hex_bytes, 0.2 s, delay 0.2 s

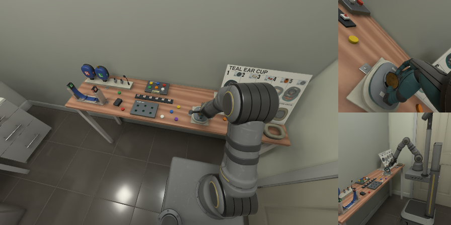R 200 681 448, 0 100 0, 29 0 96, 23, tips 14 15 91, 14 63 92, 5 37 55. Base. Camera 1475, 0 83 55, 100 0 0

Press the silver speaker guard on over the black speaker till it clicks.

7FA8037DF800800800A3F80C801801800800800800800829800800800
